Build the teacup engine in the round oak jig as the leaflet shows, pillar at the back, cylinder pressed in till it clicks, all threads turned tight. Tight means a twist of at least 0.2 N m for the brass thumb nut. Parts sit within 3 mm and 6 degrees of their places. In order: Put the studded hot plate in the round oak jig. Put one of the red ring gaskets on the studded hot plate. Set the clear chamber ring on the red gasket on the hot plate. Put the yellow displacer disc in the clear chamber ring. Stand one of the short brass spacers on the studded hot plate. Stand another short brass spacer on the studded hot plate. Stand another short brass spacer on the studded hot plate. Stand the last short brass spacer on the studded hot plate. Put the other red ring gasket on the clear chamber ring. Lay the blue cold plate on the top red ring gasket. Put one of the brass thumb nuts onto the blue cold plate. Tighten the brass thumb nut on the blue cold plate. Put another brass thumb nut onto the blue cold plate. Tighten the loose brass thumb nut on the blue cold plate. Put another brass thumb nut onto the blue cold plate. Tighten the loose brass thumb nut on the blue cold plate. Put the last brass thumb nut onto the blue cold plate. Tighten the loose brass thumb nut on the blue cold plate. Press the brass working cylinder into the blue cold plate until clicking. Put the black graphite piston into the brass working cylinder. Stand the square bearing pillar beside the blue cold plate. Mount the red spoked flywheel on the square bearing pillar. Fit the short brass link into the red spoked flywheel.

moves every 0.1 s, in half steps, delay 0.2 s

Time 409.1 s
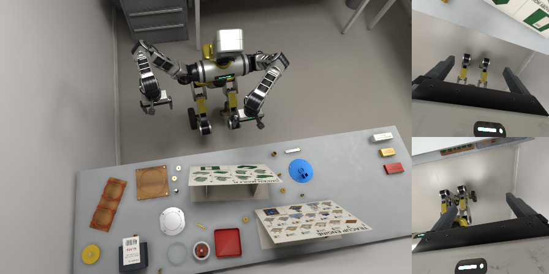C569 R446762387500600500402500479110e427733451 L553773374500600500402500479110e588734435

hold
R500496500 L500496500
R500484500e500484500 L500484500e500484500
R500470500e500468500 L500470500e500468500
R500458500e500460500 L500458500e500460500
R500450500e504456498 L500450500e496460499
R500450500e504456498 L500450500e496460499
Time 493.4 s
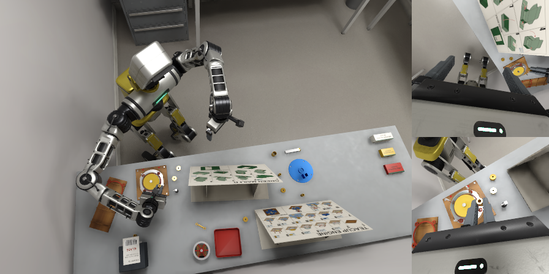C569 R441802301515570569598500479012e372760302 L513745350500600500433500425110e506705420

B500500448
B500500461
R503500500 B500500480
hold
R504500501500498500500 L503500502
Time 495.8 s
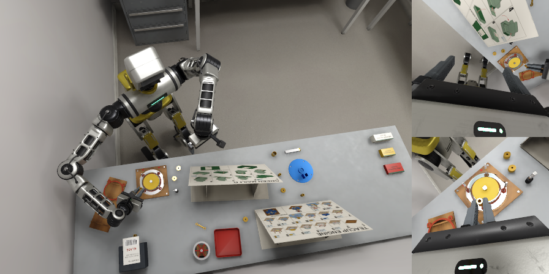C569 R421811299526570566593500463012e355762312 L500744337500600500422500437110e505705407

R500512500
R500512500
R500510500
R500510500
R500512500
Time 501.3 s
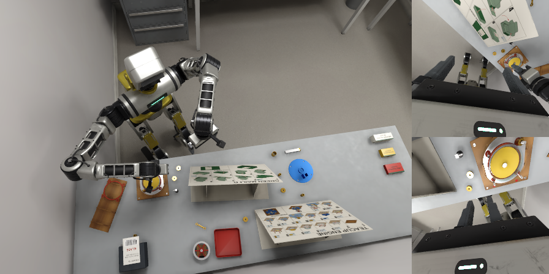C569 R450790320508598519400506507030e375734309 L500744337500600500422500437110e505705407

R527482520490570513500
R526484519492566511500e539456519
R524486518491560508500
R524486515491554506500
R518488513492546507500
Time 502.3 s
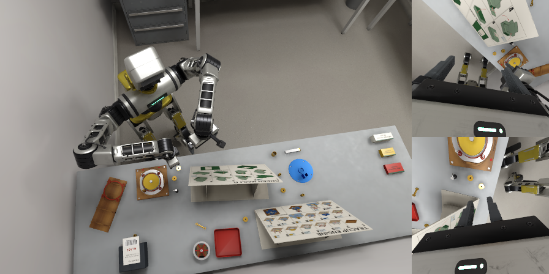C569 R462783329500600500453500588030e392718317 L500744337500600500422500437110e505705407

hold
B500500502
B500500509
B500500518
R502500501 B500500527
L502500501 B500500536
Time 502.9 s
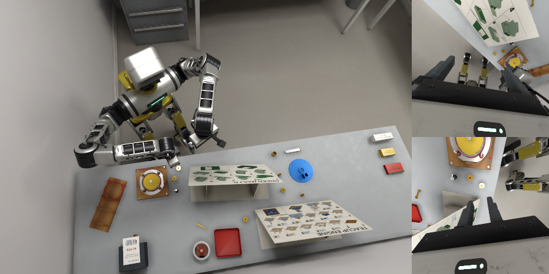C569 R464783329500600500453500588030e395718316 L501744338500600500423500436110e505705409

R502500501 B500500544
L502500501 B500500552
R502500501 B500500559
B500500565
B500500570
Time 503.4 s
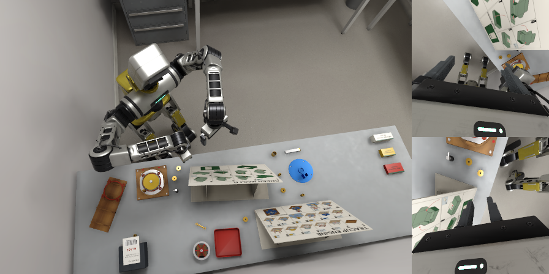C569 R481783338500600500437500578030e414718312 L516745354500600500437500423110e506705424

B500500574
L500500503 B500500577
R502500501 B500500579
B500500580
B500500580
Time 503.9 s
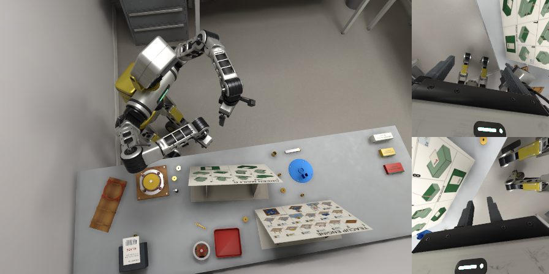C569 R502783357500600500417500556030e446718314 L531745383500600500461500408110e502705447

B500500578
B500500576
B500500573
B500500568
B500500562
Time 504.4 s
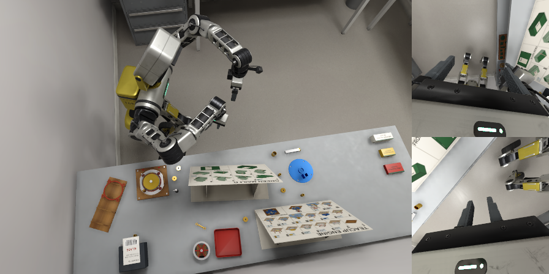C569 R517783380500600500405500532030e477718324 L538745412500600500487500401110e491705468

L500500497 B500500556
R500500497 B500500550
B500500542
B500500533
B500500524
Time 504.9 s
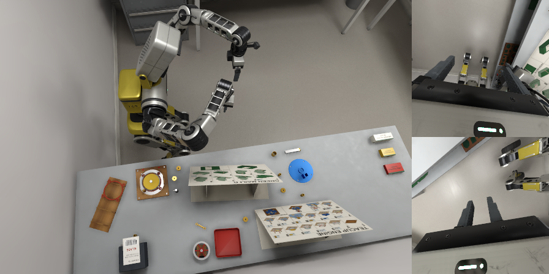C569 R524783402500600500400500509030e496718337 L537745438500600500511500401110e480705480

L501500498 B500500515
R500500497
B506500501
B515500499
B526500500
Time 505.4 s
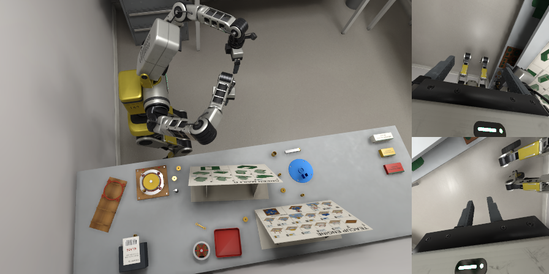C569 R525783407500600500400500504030e501718340 L536745444500600500515500401110e478705483

B536500500
B545500500
B552500500
B558500501
B563500501
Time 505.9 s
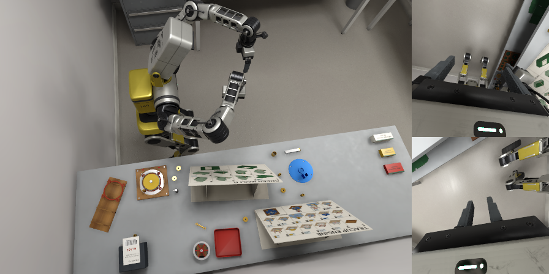C569 R546783410500600500400500504030e521718343 L557744447500600500515500401110e499705486

B565500500
B566500500
B565500500
B562500500
B557500500
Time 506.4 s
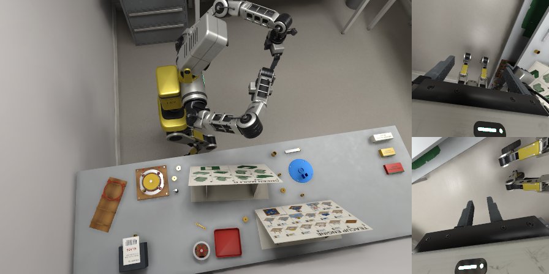C569 R578783415500600500400500504030e557718349 L589745452500600500516500401110e534705492

B551500500
B544500500
B535500500
B525500500
B515500500
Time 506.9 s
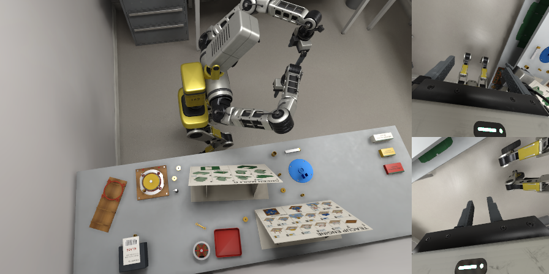C569 R607783420500600500400500504030e583718353 L618745456500600500516500401110e561705496

R497498500 B505500499
B500500493
B499500482
B500500470
R501502498 L502500497 B501500459
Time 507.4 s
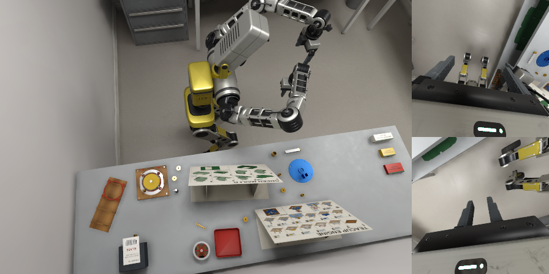C569 R611783418500600500400500507030e585718352 L623744455500600500513500401110e566705495

R500500497 L500500497 B501500450
B500500442
B500500435
R498500499500502500500 B500500429
L501500498 B500500425
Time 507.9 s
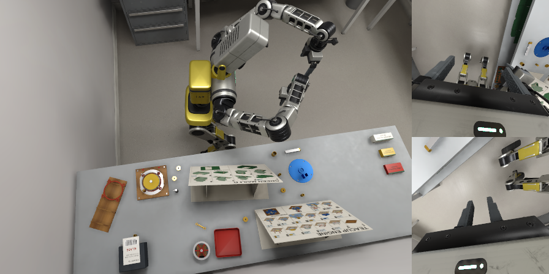C569 R607783401500600500403500524030e566718339 L625745435500600500496500400110e577705483

B500500423
L498500499 B500500423
B500500425
B500500428
B500500433
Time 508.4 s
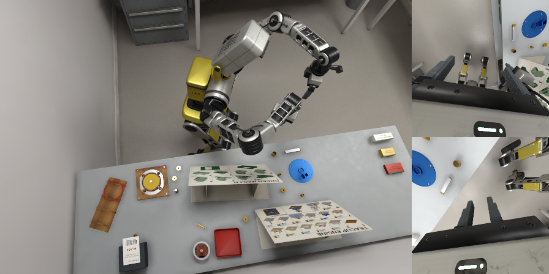C569 R591783373500600500416500554030e536718327 L619745399500600500465500406110e588705462

B500500439
B500500447
R502500501 B500500456
L502500501 B500500466
B500500477
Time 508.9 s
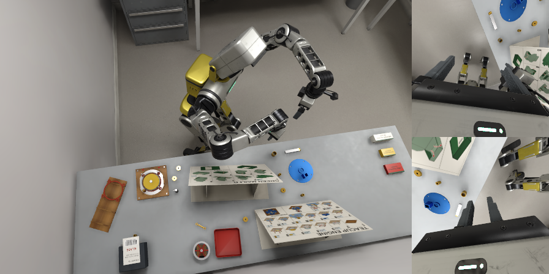C569 R577783358500600500429500570030e512718325 L609745378500600500446500416110e592705445

R502500501 B500500489
L502500504
hold
hold
R500500500500498500500
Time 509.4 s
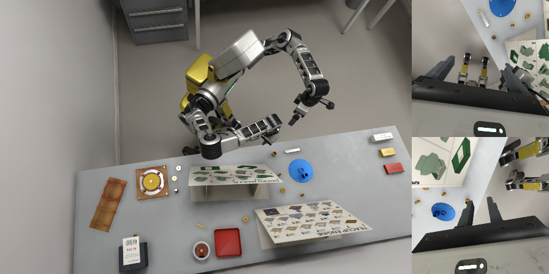C569 R572783355500600500433500574030e508718325 L606745373500600500441500419110e593705442

hold
hold
R515512486
R531526471
R545540456
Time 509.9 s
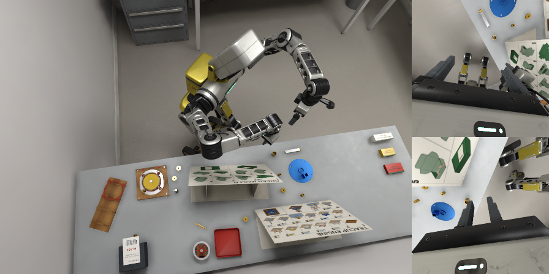C569 R574784354500600500432500574030e509718325 L606744373500600500441500419110e593705442

R557550447
R564556440
R568558436e553538502
R569560434
R570560435
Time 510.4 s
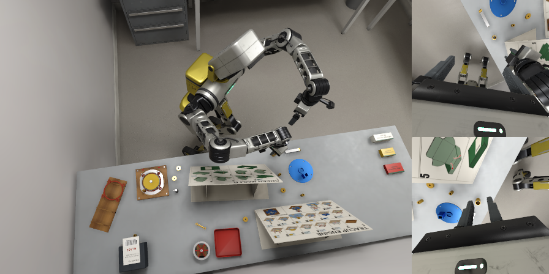C569 R587796341499600500432499574030e521728324 L606745373500600500441500419110e593705442

R568560438
R562560444
R543562459498502499500
R525562476e527538510
R513550490
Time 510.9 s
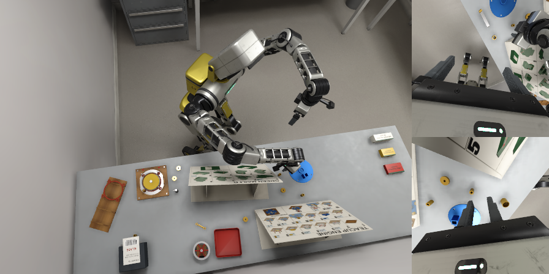C569 R606814324499600500433499574030e536743327 L606745373500600500441500419110e593705442

R504536498
R500520500
R500506500
hold
R500500500
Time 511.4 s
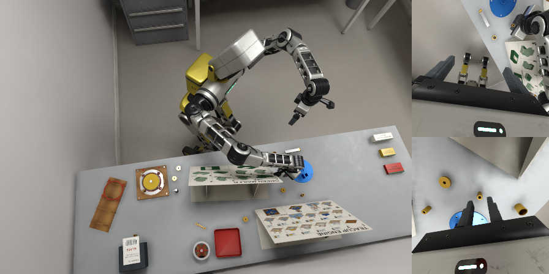C569 R607823323500600500433500574030e538748327 L606745373500600500441500419110e593705442

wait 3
R500516500501500498500
R498532499
R498536499
R501528498
R502516501
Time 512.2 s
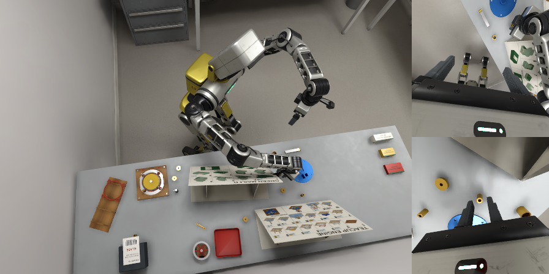C569 R607829322500600500433500574030e538751327 L606745373500600500441500419110e593705442

hold
hold
R500500500500498500470
hold
R500500500500500500500
hold
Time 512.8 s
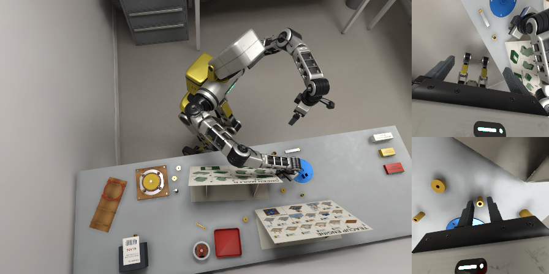C569 R607830323500600500432500574012e539752327 L606745373500600500441500419110e593705442

hold
hold
R497478500
R496452502
R487428510500502500500e481452496
R471418523e466436492
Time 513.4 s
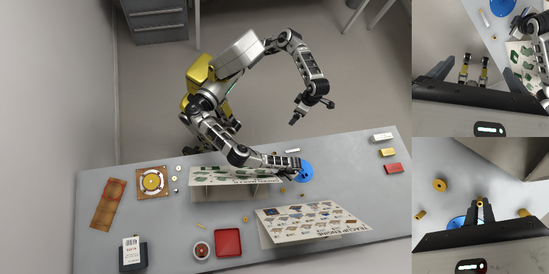C569 R606823323501600500433500574012e537749326 L606745373500600500441500419110e593705442

R451418536500502500500
R433428547500504500500
R421448556502504501500
R415466561e435454487
R414474563500504503500
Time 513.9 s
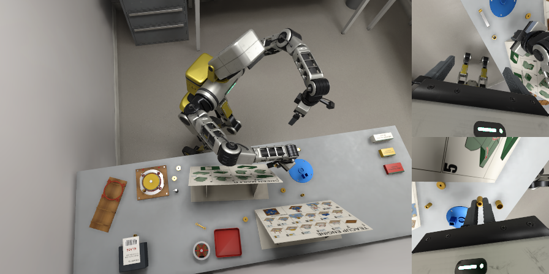C569 R592805333501600500435501576012e522733322 L606745373500600500441500419110e593705442

R418474561
R430474550502502501500
R443474540502502501500
R457478531
R472484521e481484506
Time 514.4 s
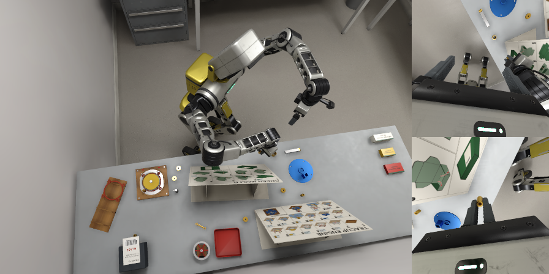C569 R571797349501600500437501577012e507724321 L606745373500600500441500419110e593705442

R486492512
hold
R500500500
hold
hold
B500500495
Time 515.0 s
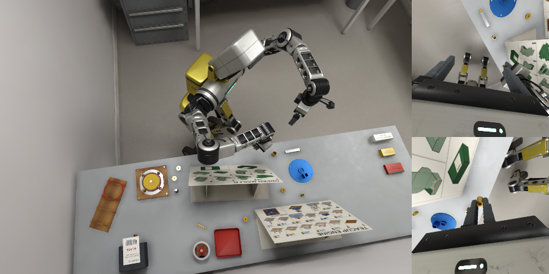C569 R568796351500600500437500577012e505722321 L606745373500600500441500419110e593705442

B500500487
B500500478
R498500499 L498500499 B500500469
B500500460
R498500499500502500500 B500500451
L498500499 B500500444
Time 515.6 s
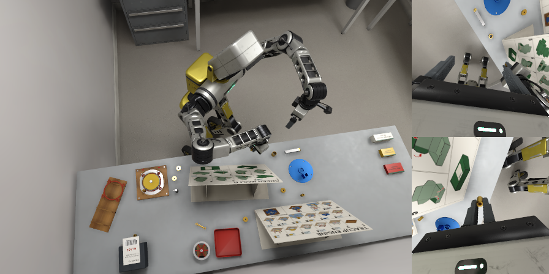C569 R561796347500600500443500582012e494722322 L601745366500600500435500424110e593705435

B500500438
B500500433
B500500428
B500500425
L498500499 B500500422
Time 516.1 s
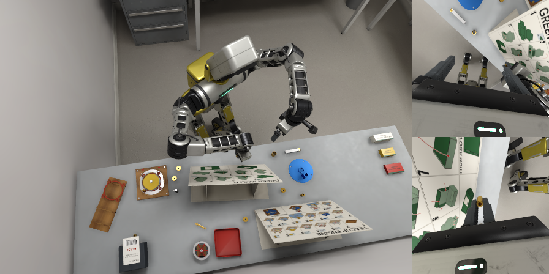C569 R539796338500600500464500593012e467722330 L582745347500600500419500441110e590705415

B500500420
R497500500 B500500420
B500500421
R500500500 B500500422
B500500425
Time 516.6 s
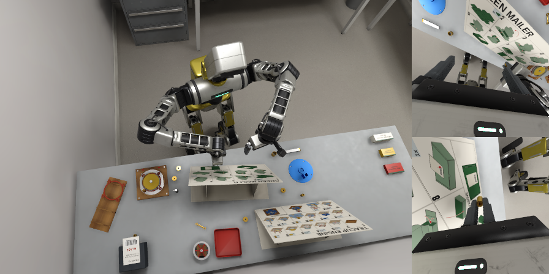C569 R509796334501600500494500600012e437722349 L553745330500600500405500468110e580705392

B500500430
B500500435
B500500440
B500500447
L503500500 B500500455
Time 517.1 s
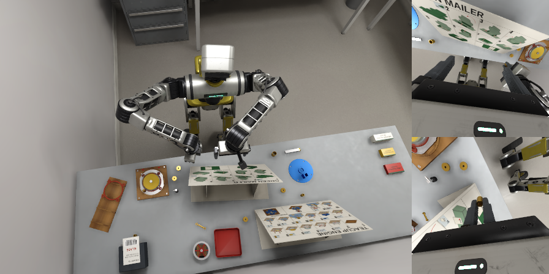C569 R482796339501600500521500598012e417722372 L523745323500600500400500495110e567705376

B500500463
R503500500 B500500471
B500500480
B500500490
R501500498 L503500500
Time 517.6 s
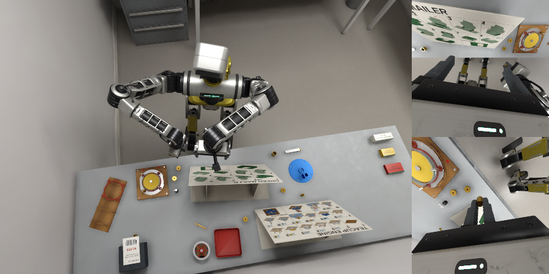C569 R468796345501600500535500594012e410722385 L506745323500600500400500509110e559705370

hold
hold
hold
R488504479
R475508454
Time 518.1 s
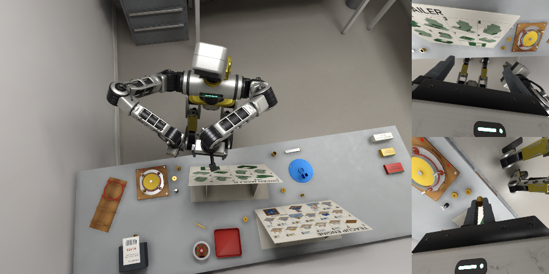C569 R467796345500600500536500593012e410722385 L506745323500600500401500510110e559705369

R461512431
R452514417
R446516405
R444518401e518526466
R444518401e525526463
